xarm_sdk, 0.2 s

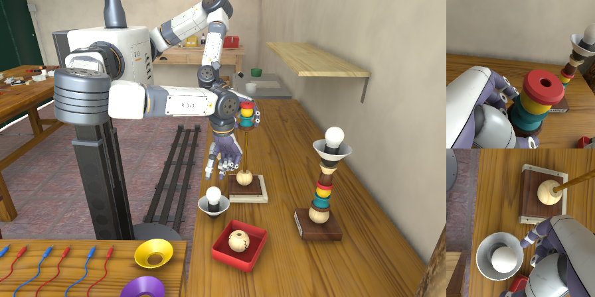R 452 -315 146, -19 -46 -87, 32 81 -49, 44, tips 15 6 124, 15 88 125, 7 44 74, -10 40 66, -21 39 60. L 524 -148 245, 24 -73 -65, -95 -31 0, 30, tips 14 -15 124, 14 -77 125, 7 -45 63, -10 -43 56, -22 -42 51. Base. Camera 576 -1014 588, -13 89 -45, 99 15 1
right.set_servo_cartesian([452.1, -314.6, 145.8, -150.3, -0.1, 158.0])
right.set_gripper_position(391)
right.move_thumb(14.7, 6.4, 124.3)
right.move_index(14.6, 87.6, 125.4)
right.move_middle(6.6, 43.7, 74.2)
right.move_ring(-9.6, 40.0, 66.2)
right.move_little(-21.1, 38.6, 59.6)
left.set_servo_cartesian([523.9, -148.1, 244.7, 179.9, -49.8, -71.7])
left.set_gripper_position(269)
left.move_thumb(14.3, -15.2, 124.3)
left.move_index(14.5, -76.6, 125.1)
left.move_middle(6.7, -44.5, 62.9)
left.move_ring(-10.0, -43.2, 55.7)
left.move_little(-22.0, -42.0, 50.5)
base.move(0.0, 0.0, 0.0)

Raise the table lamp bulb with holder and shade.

right.set_servo_cartesian([449.4, -316.1, 130.9, -150.3, 0.0, 158.3])
right.set_gripper_position(390)
right.move_thumb(14.6, 6.6, 124.3)
right.move_middle(6.7, 43.7, 74.3)
right.move_little(-20.9, 38.6, 59.7)
left.set_servo_cartesian([526.2, -157.7, 240.1, 179.9, -49.9, -71.7])
left.set_gripper_position(133)
left.move_thumb(15.4, -37.3, 120.3)
left.move_index(17.2, -54.5, 120.4)
left.move_middle(6.7, -44.6, 62.8)
left.move_ring(-10.2, -43.4, 55.6)
left.move_little(-21.6, -42.0, 50.4)
